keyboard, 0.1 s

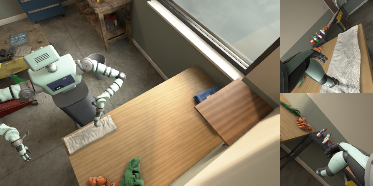R -763 1182 121, 18 94 -29, 49 -34 -80, 46, tips 12 10 105, 18 69 105, 3 69 105. L -324 1245 397, -3 98 -20, 20 20 96, 65, tips 13 0 104, 17 -79 106, 4 -78 106. Base. Camera 1342, 2 88 48, 100 -3 0

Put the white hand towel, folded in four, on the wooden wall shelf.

L> a5 f2 s8 i1 e4
